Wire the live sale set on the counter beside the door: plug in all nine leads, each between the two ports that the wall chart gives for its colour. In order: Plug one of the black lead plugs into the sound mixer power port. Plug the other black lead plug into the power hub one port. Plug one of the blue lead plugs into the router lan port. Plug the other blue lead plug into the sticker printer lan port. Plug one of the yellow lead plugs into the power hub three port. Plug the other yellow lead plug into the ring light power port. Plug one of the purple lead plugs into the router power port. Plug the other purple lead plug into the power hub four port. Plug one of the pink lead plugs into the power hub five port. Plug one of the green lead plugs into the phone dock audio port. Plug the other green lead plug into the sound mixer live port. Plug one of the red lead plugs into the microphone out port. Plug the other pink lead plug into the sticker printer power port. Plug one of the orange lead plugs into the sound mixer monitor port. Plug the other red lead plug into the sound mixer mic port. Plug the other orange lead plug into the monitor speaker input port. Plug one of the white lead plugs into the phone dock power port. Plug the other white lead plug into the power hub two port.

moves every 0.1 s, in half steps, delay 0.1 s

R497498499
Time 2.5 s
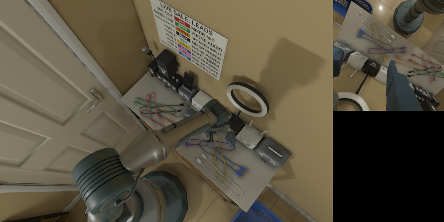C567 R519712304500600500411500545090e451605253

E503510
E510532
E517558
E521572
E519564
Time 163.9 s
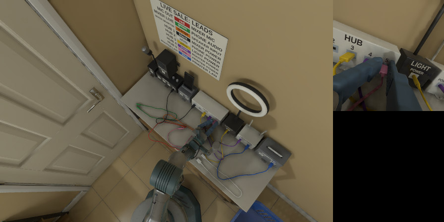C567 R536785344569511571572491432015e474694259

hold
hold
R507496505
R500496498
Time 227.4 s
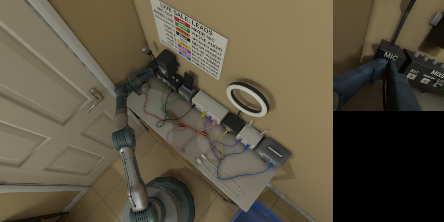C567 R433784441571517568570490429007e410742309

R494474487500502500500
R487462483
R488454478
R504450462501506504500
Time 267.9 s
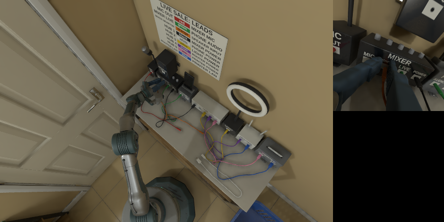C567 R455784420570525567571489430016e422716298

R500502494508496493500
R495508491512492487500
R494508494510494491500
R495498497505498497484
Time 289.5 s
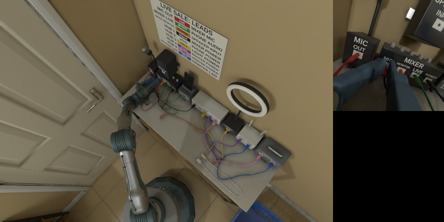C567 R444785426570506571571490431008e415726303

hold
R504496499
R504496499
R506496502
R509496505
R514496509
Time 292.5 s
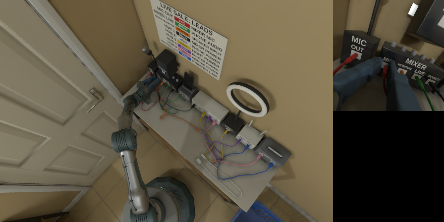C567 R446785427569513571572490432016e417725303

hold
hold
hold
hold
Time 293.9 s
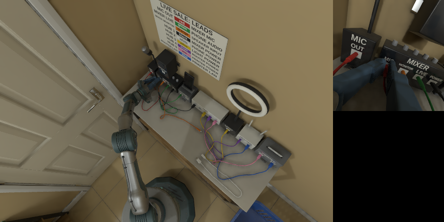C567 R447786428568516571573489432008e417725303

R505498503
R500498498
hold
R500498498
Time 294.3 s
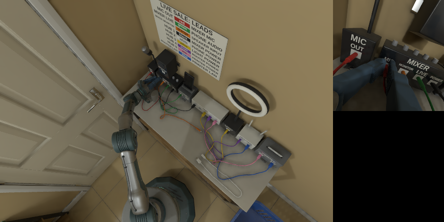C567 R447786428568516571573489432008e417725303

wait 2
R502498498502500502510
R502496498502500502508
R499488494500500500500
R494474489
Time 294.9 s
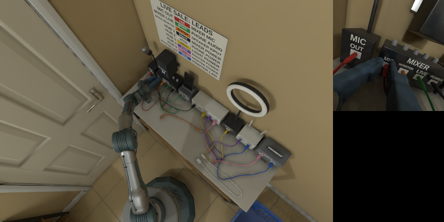C567 R447786428568516571573490432018e417725303

R487460484
R491454479502502502500
R511452464505510503500
R535456445505520507500
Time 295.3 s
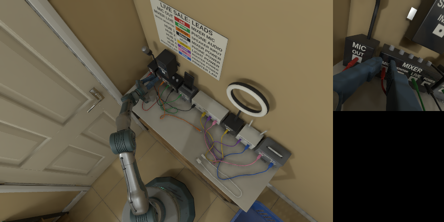C567 R444780426569516571573490432016e417720300

R560464416504532509500
R577472393504538511540
R585482381501542509540
R585488378498542507540
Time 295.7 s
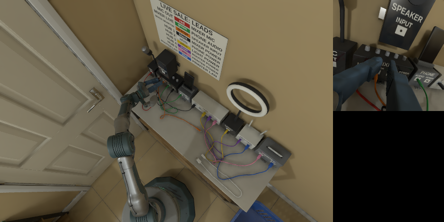C567 R455773410580518558559497419016e419711294

R585494378496542507540
R587496377495542506516
R585498376494544506500
R584502377494546506500
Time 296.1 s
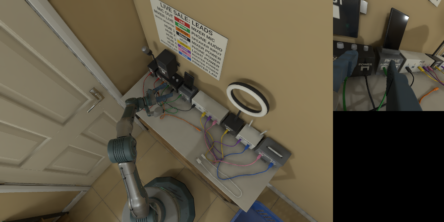C567 R473772386592523533534498406070e424702287

R582502377496548505500
R583506376494550504500
R581508374494552505500
R578510375495554505500
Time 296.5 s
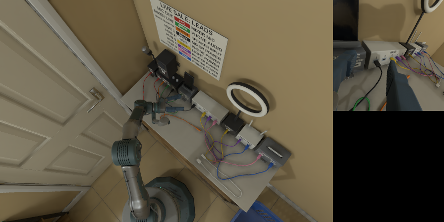C567 R490773361596527502503495400070e431699284

R575512379497558506500
R568518387497560506500
R553522409496554504500
R535522437496542504500
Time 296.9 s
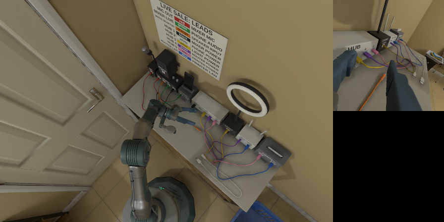C567 R506776337588531464465492407070e441699284

R517514467498524502500
hold
hold
hold
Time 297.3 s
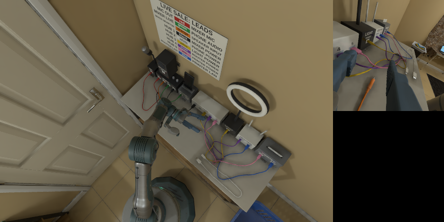C567 R510779329579532447448490415070e446703287

R494508510502504500470
R487518523502508500500
R484528527500508500500
R488530518498506501500
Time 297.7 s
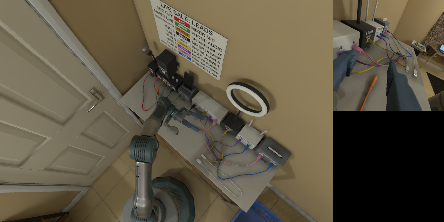C567 R509781331577532445445490417065e446706290

R494518508
hold
R499498498500500500500
hold
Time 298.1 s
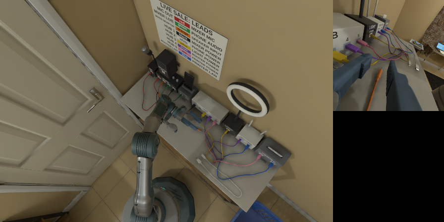C567 R507786334576532443443489419039e446711294

R503502497502500499479
R511516495505500496500
R519530492508500493500
R518536492
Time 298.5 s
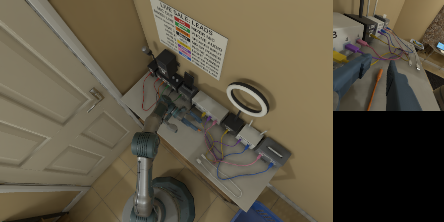C567 R508787334576532443443491418037e447711294

R512528493503500497500
R504522494
R500516496500500500481
R499508498
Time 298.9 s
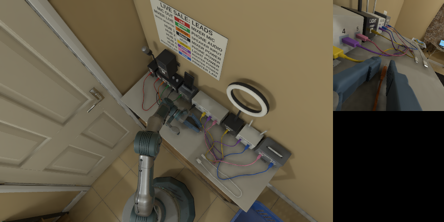C567 R511794333577531444442495418018e448714296

R498508496
hold
hold
hold
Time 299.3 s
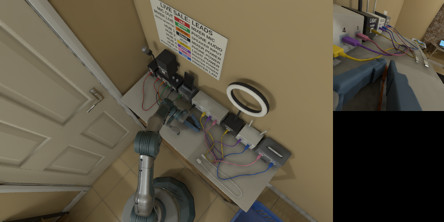C567 R511794333577530444443496418007e448715297

R496496500
R488480503
R475450509505494502500
R466424513511486500500
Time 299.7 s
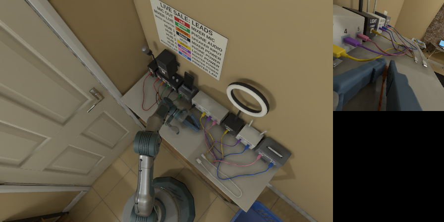C567 R509792334577531444443495418007e448714296

R453404522513470500500
R443392533511456504500
R430390548510444506500
R422400561509438505500
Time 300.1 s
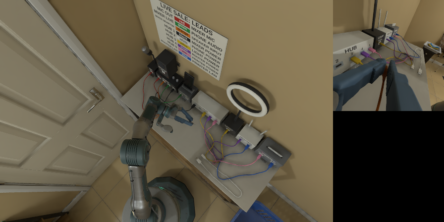C567 R499772340588536468465501406007e439699284

R415414573506434504500
R409426584500432502500
R407440593498432500500
R404452600494432498500
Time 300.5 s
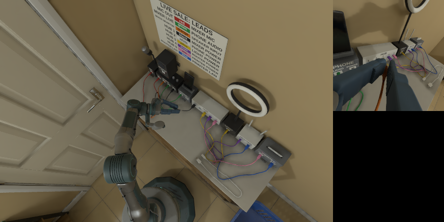C567 R480755356592538512512503401007e430686266

R403466606493434495500
R404478609492438493500
R411492617493444492500
R424500620494450491500
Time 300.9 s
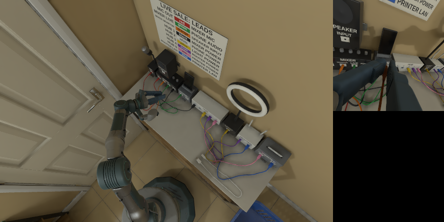C567 R459748378579537548553496416007e425684262

R454508625497460489500
R486512624498470488500
R514514599501484494500
R526508567505496497500
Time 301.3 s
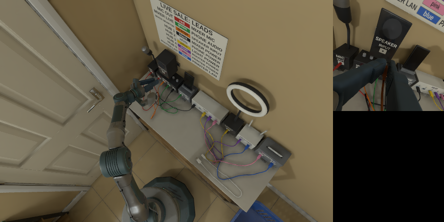C567 R451750404568533566572488432007e423691273

R523502531
hold
R504498498
hold
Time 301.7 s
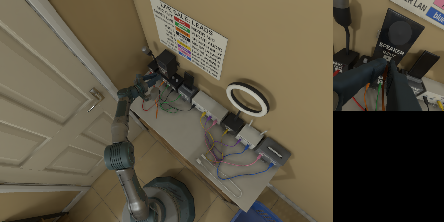C567 R454751410568531567572489432007e424696280

hold
hold
R510496508499500503500
R516496517
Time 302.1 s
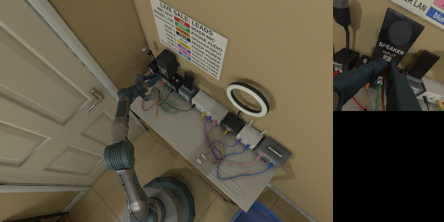C567 R454751410568531567572489432007e424696280

R518496516499500503500
R512496507
R509496505
R507496505502500499500
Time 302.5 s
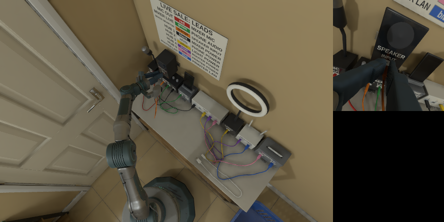C567 R457751414567533566572490432007e425697282

R507496505506502495500
R508496503511502490500
hold
R504494500
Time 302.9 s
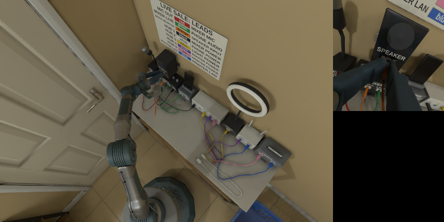C567 R458751415569527567572490431007e425699283

hold
hold
R504492500509500492500
R507492501516500486500
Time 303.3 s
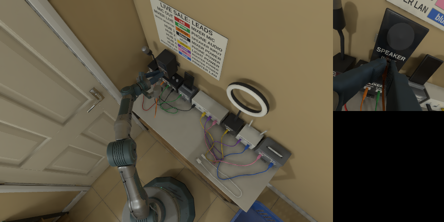C567 R458751415569527567571490431007e425699284

R509494505
R513494508505500496500
R517494514
R517496514
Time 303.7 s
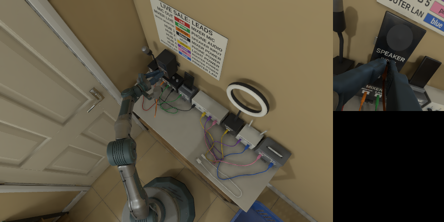C567 R458751416570519569571490430007e425700285

R514496511
hold
hold
R507496502
R501496498
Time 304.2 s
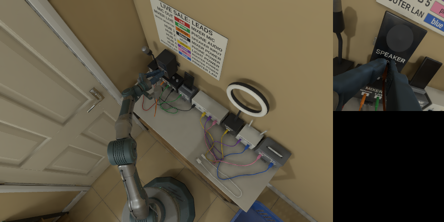C567 R459750416570518569571490430007e425701286

R501496496
hold
hold
R505496496500500500510
R505494494500500500509
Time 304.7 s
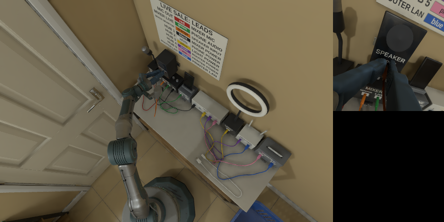C567 R459750416570518569571491430007e425700285

R502486491
R496474487
R487462485
R487456483499498498500
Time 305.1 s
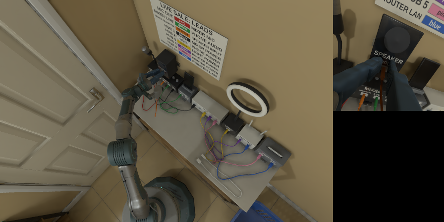C567 R459748415570518569571491430016e425699284

R501456475493490498500
R516458465485478498500
R528466450479468498500
R530476439476462496540
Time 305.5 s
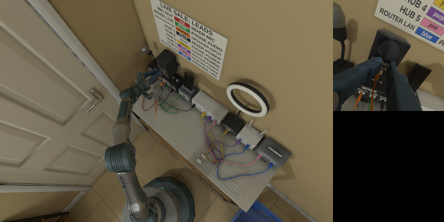C567 R459740411565520573576486437016e427692275

R536486428474462496540
R541492421474464496540
R545498414475466494540
R549502409477468494537
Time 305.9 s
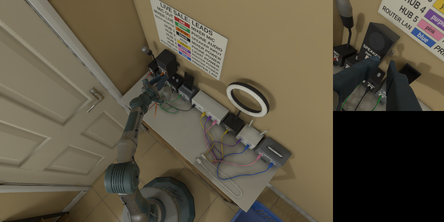C567 R466737397545532583589473463032e435680255

R551506403478470495500
R555512399478472496500
R556518395480472496500
R557522394482474496500
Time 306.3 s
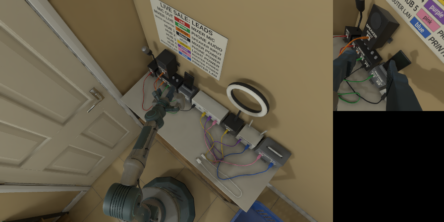C567 R476738377527544585593465489069e439674236

R559528393483476498500
R558532393485478498500
R558536392486478500500
R558538395486478503500
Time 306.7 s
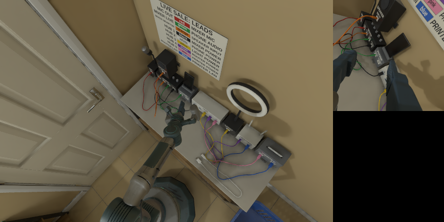C567 R488743355513554583592462510069e438673224

R558538397488478506500
R556540397490480507500
R556544399493480509500
R553544402494480513500
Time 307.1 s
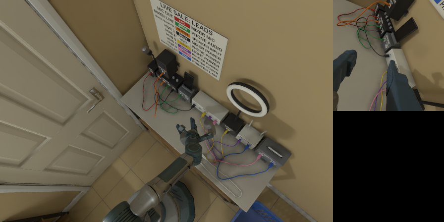C567 R500752333497560580590467528069e440672222

R552546406499478517500
R548546409502476520500
R544548416506474524500
R540546423510472525500
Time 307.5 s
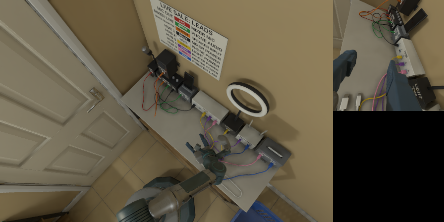C567 R511761313477560577587477543069e453674225

R536546432516470526500
R528544441521470527500
R522542453522472526500
R513538466519476520500
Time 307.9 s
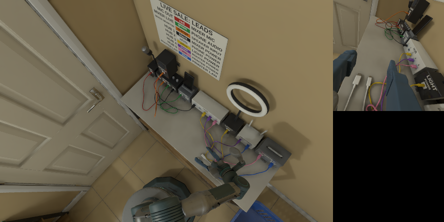C567 R518770298451545575580488559069e478683228

R507522482511486512500
hold
hold
R497500499500500500500
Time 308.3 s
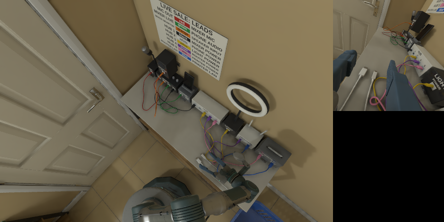C567 R521776294439533572574490567069e491691229

R497504499500498500470
R487518506500496500500
R478534511501494497500
R476544510499494498500
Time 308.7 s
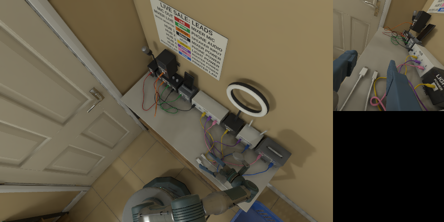C567 R520777294438533571573490568062e492692230

R482542505498494501500
R489526501
hold
hold
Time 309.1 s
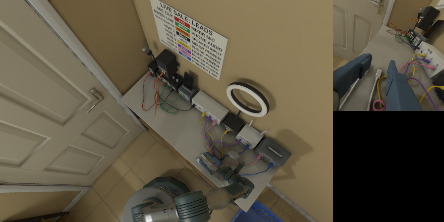C567 R516786296435533569570490571039e496695233

hold
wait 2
R497498502
hold
R496498500
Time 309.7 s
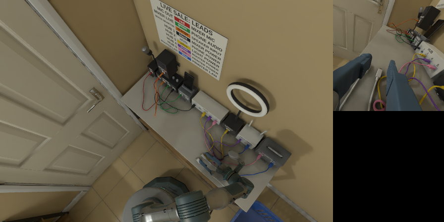C567 R516786296435533569570490571039e496695233

hold
hold
hold
R492502502500484500485
R488506502502470499500
